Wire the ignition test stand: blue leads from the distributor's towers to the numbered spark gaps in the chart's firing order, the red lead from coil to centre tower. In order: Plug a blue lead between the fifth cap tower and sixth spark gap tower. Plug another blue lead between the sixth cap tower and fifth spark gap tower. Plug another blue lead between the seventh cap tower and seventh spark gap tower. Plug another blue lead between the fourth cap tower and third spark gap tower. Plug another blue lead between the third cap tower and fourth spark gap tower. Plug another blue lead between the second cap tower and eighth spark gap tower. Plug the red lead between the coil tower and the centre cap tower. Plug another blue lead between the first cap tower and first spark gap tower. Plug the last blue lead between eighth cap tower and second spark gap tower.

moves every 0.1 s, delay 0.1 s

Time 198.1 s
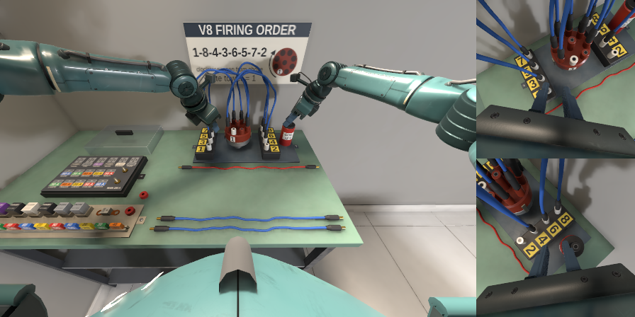C543 R550582390467589531549488586027e594529303 L477578372517588545573519434027e412512300 E500543

R518496477494494485500 L486508491491508514500
R517497476494494485500 L486509491491508514500
R516498476495495485500 L486510491492508514500
R516500475495495485500e503485494 L486511492492509514500
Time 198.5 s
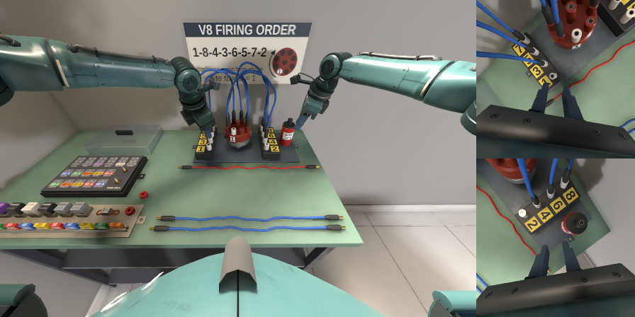C543 R558580380486597521539486591027e597522300 L471581368503595531559523423027e415512302 E500543

R515501474494494485500e502485494 L487511493491509514500
R514502474494494485500 L487512493491508514500
R513504475494495485500 L486512494492508514500
R512507475494495485500 L486512494492508514500
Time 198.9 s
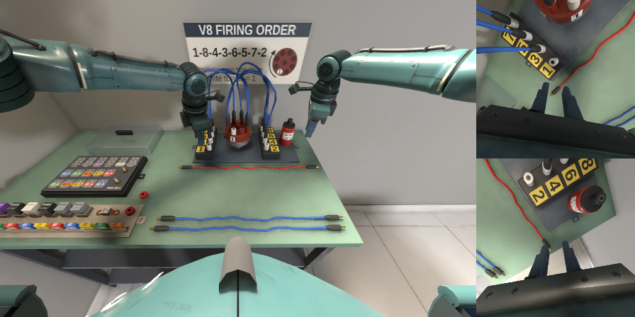C543 R564581369507599513528486595027e598517298 L465586364486597519543523413027e421513304 E500543

R511509475494495485500 L487513495492508514500
R510513476494495485500 L488513495491509514500
R509517479495494485500 L488513495491509513500
R507521484495494486500 L487513496492508513500
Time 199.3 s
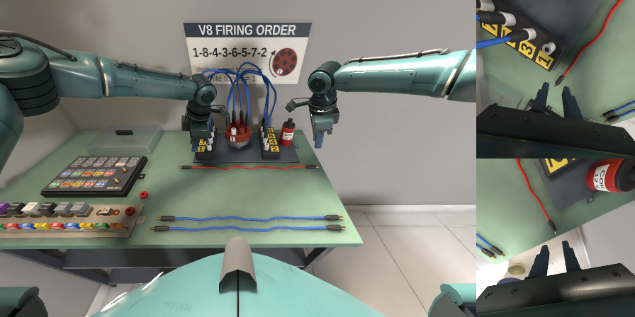C543 R569585358529596506518489598027e598515297 L459591362468594509527519405027e427516307 E500543

R505525490494495486500e488513512 L487514497492508514500e513514506
R505527499494495485500 L489514497492509514500e514516507
R504526507495495485500 L490514497492509514500e515515506
R503521511495495487500e476520516 L490513498493507512500e515511504
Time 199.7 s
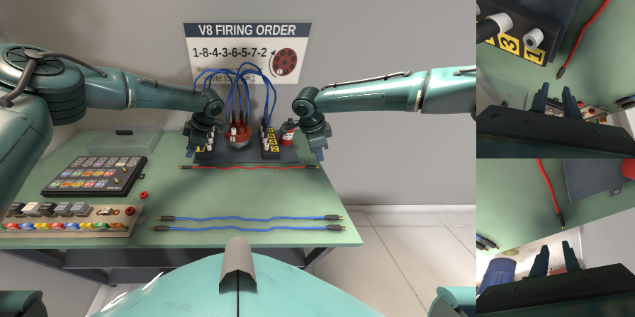C543 R572595354549587501508494600027e593519302 L454597360450587503511510401027e432521309 E500543

R503516513496496489500e481523513 L492511498494506510500
R503512512497497492500e485518509 L494509499495505507500
R502508510498498495500 L495508499497503505500e502511502
R502505507 L496507499e497512502
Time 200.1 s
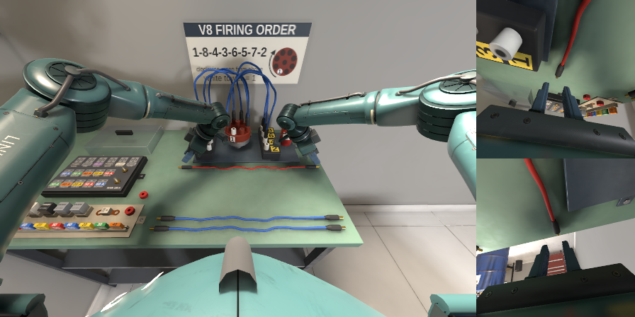C543 R573602358562579500502499600027e584528307 L451601359438579501502502400027e438525311 E500543

R501504505 L497505500e495508501
L498503500500500500500
hold
hold
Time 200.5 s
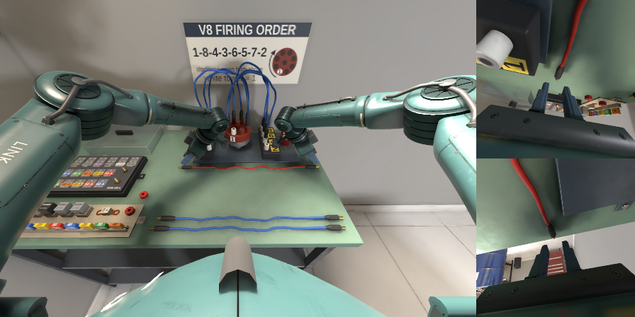C543 R574604361564577499500501600027e581529309 L449604359436577500500500400027e437529311 E500543

R500506499501499499500 L498506499
R500513499501498499500 L496513498
R499517499 L497517499
R499517499 L499517500
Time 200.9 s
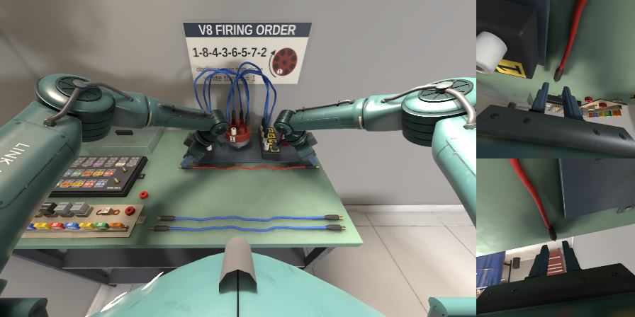C543 R574607361565576501499500600027e581531309 L448607359436577500500500400027e436531312 E500543

R500514500 L500514500
R500511500e501510500 L500511500
R500507500e502509500 L500507500
R500504500e503506499 L500504500
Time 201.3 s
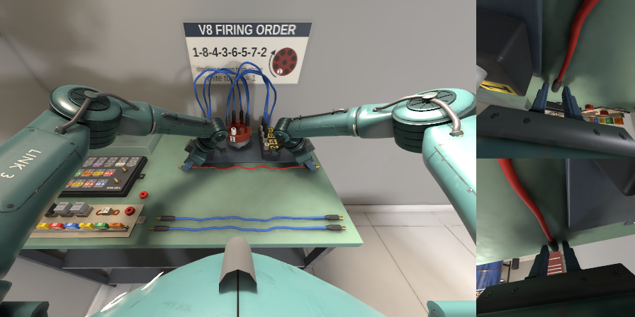C543 R574613361565576501499500600027e581535309 L448613358436577500500500400027e437534312 E500543

Re503505499
hold
hold
R500502500500500501473 L500501500500500500473
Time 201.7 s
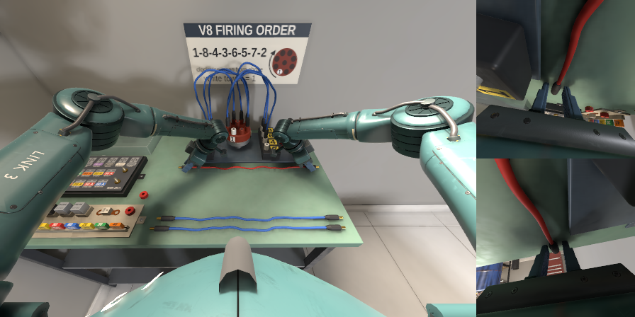C543 R574614361565576501499499600027e582537309 L448614359436577500500500400027e437535312 E500543

hold
hold
hold
hold
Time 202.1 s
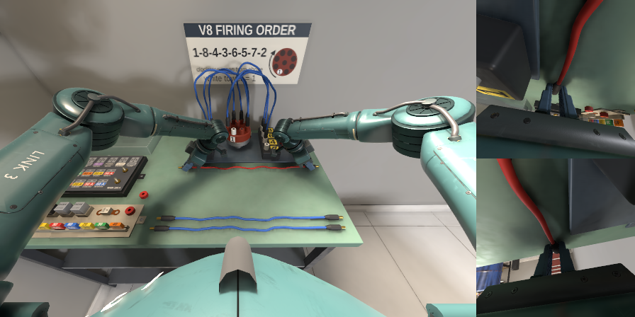C543 R574614361564576501499500600014e582537309 L448614358436577500500500400014e437535312 E500543

hold
R501495501 L501493501501499499500
R502488501501502502500 L502486501502497498500
R502483500502504505500 L502483500504494496500
R501483499503506508500 L502484499506491495500
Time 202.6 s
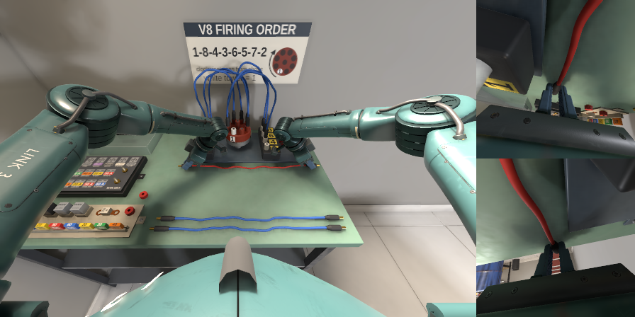C543 R574611361563577501500499600014e583536308 L448611358437578500502501400014e436533312 E500543

R501483500504508510500 L503484500508488493500
R502482500505510511500 L504482500510487492500e488484496
R502482499505510512500 L504482500510487492500
R501482500506510512500 L505482500510486492500
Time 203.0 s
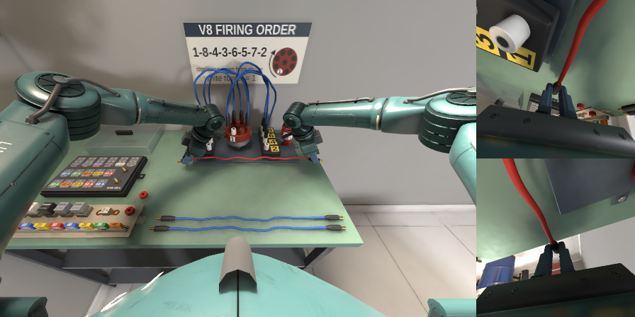C543 R575604361552585499512494599014e590531305 L450604358445583500519512403014e431528310 E500543

R501483500506509512500e517489490 L506483500510486492500
R501484500505509512500 L506483500510486492500
R501484500505510512500 L507483500511486491500
R501484500505510512500 L508484500510487491500
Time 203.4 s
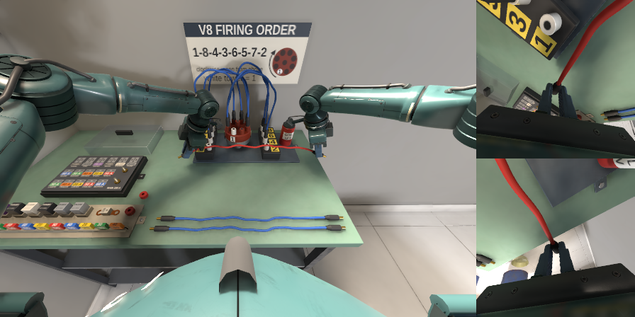C543 R575596361536593501527489596014e598527301 L452596359455589503540523412014e426522308 E500543

R501484500505509511500 L508484500510487492500
R501485500505510512500 L508485500510486492500
R501485500505510512500 L509485500510486492500
R500486500505509512500 L509486500510486492500
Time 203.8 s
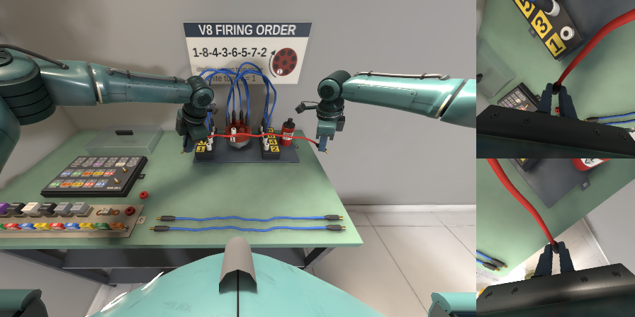C543 R576590361519598504543488589014e605526295 L456589359465593509561530426014e420519306 E500543

R500487500506509512500 L510487500511487492500e493490494
R500487500506510512500 L510487500511487492500e493489493
R500487500505510512500 L510487500510486491500
R499487500505510512500 L511487500510486491500
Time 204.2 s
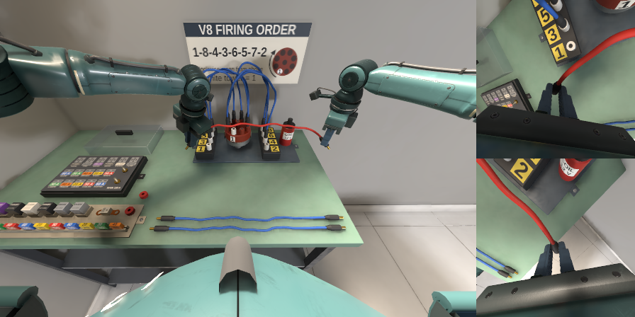C543 R576583361502599511558490581014e612526289 L460583359473595519577532445014e417514303 E500543

R499488500505510512500 L511488500510486492500
R500488500505509511500 L512488500510487492500
R500488499505509512500 L512488500510487491500
R499489500505510512500e512502485 L512489500510486491500
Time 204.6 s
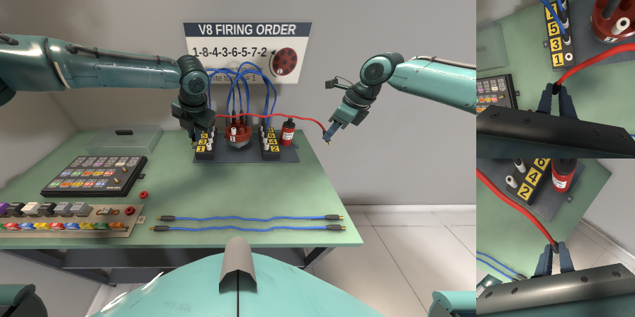C543 R575578361487597519570495571014e618527284 L465578359481594528590528468014e415512301 E500543

R498490500506510512500e511500485 L513489501511486492500
R498490501506509512500 L514490501511486492500
R497490502505509512500 L516491501510486491500
R495490505505510512500 L518491502510487491500
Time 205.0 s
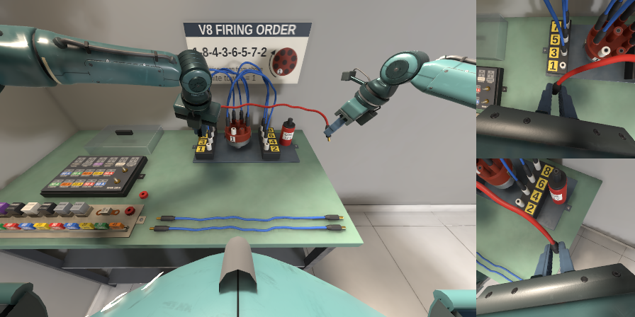C543 R575573361473591530580503560014e623528277 L471573359485591540598520491014e415509300 E500543

R493491508505510512500 L520491503510487492500e513492502
R491491510505509511500 L523491505510487492500
R488488519504506507500 L533489511507491495500
R486485528502502503500 L542487518503496498500
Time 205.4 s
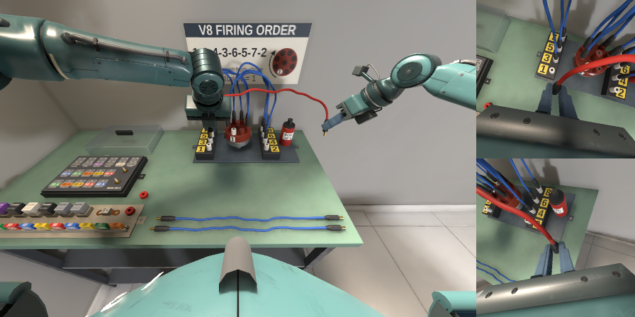C543 R573570363464584540586512550014e625530274 L478570360487586549599509510014e420507301 E500543

R486487535505500501500 L543487524505499499500
R487490538510500500500 L538490529510501500500e540502506
R483495542514500500500 L526496539514501500500e533506505
R478502545516500500500 L514502547516500499500e524512506
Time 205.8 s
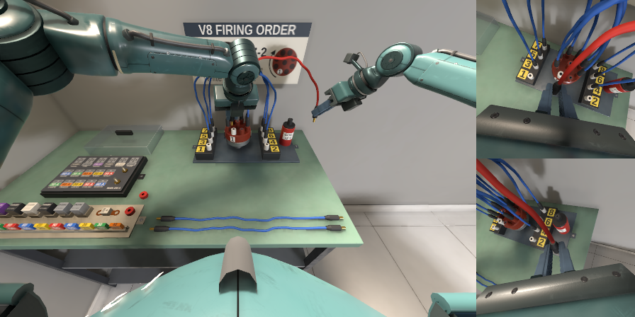C543 R566564378462579549587512548014e618529283 L497564370486581557598505517014e438508305 E500543

R478510541515500500500 L503510545515500499500e514517507
R482514532513500500500 L497514536513501500500e507516506
R488516521509500500500 L496515525509501500500e504514505
R493515513 L497515515e503512504
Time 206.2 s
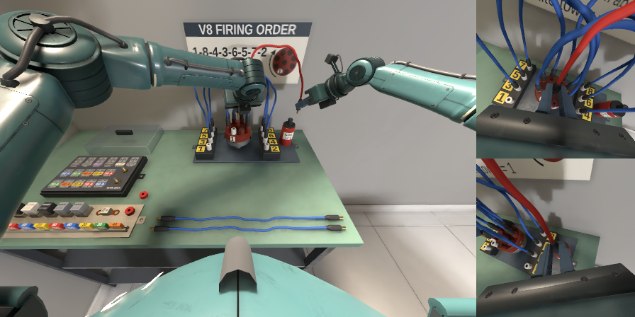C543 R558567395462567564587502550014e611532292 L500567388487567573598501518014e446514308 E500543

R497511507 L497512508
R498507504501500500500 L498507504
R499505501 L499504502
R500504500 L500504501
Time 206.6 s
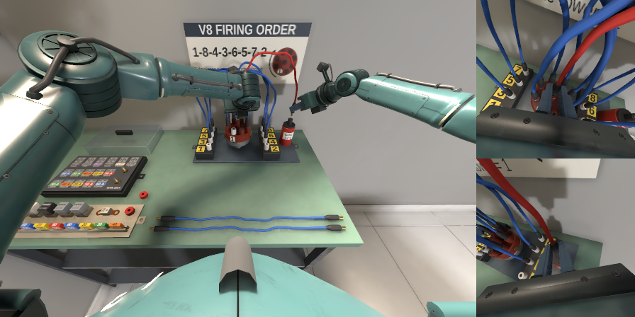C543 R555572399462564566587500550014e608535294 L499572393487565575599500517014e447518309 E500543

R500503500 L500503500
L500502500
hold
R500500500 L500501500
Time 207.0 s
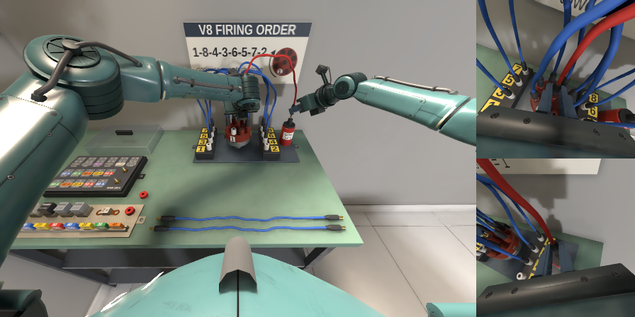C543 R555573399462564566587500550014e608535294 L499573393487565575599500517014e447518309 E500543

hold
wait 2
R500502500 L501502500501500500500
R501504500500500501500 L502504500502500501500
R501504500 L502504500
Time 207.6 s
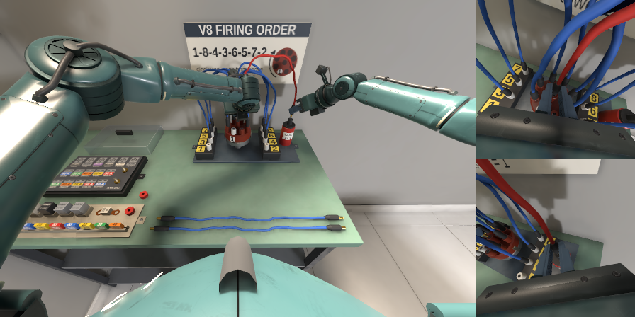C543 R555574399462564566587500550014e608535294 L499574393487564576599500517014e447519310 E500543

R501504500 L501503500
R500505500 L500504500
R500507500 L500507500
R500510500 L500510500
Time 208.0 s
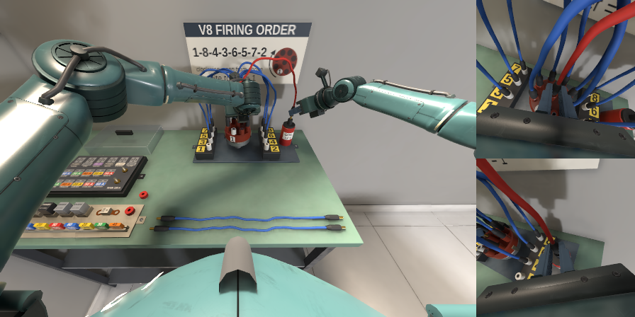C543 R556575399461564567587501550014e609537294 L499576393486563576599501517014e448520310 E500543

R500513500499500500500 L500513499499500500500
R501519499497500498500e497502503 L500519499496500499500
R501522498495500497500e496500503 L500521497494500499500
R502525497492500496500 L501524496492500499500
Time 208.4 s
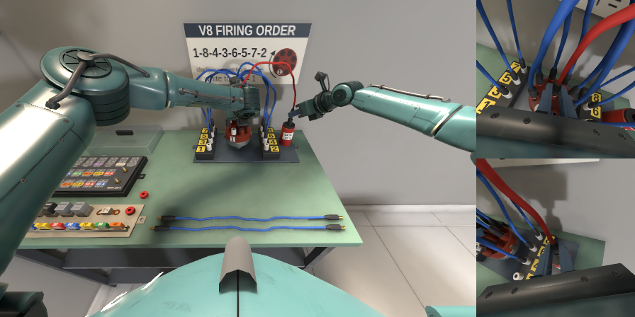C543 R556578400461563567587500550014e608538295 L499578394487563577598500517014e448522311 E500543

R503526496491500496500 L501524495490500500500
R503524495491500496500 L501524494490500499500
hold
R503524495494500498500 L501524494494500500500
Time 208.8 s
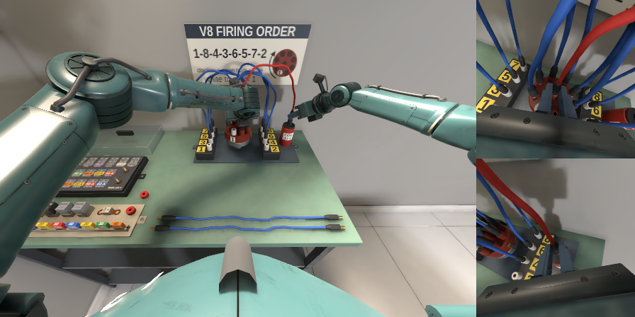C543 R556579400462565566587500550014e608537296 L499580394487565575599499517014e449523312 E500543

R503523496497500499500 L501523494497500501500e502503500
R502516497498499499500 L500516496498500501500
R501509499497499500500 L500509498497500501500
R500503500497500500500 L500504499498500501500
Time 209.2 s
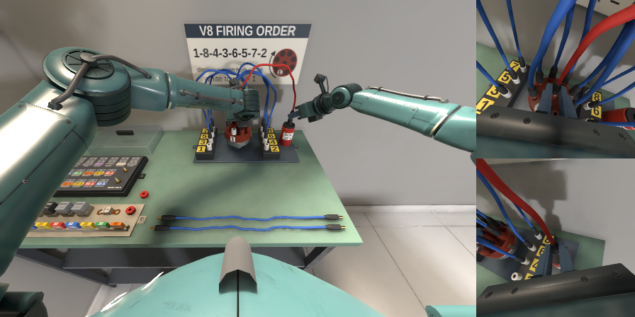C543 R556579400462563568587500549014e609538295 L499579394487562577599499517014e449522311 E500543

R500500500499500500500 L500500499
R500499500 L500499500
hold
hold
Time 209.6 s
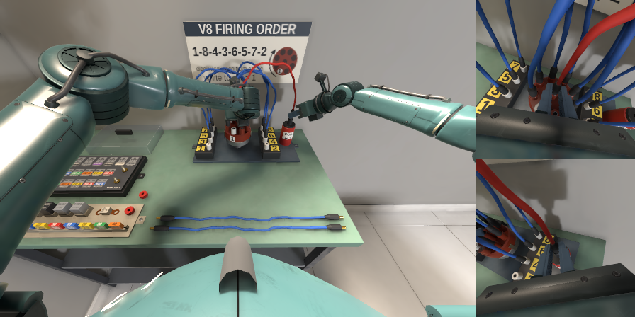C543 R556578399461563567587501550014e609537294 L499579393487563577599501517014e448521310 E500543

hold
hold
L500500499501500500500
hold
hold
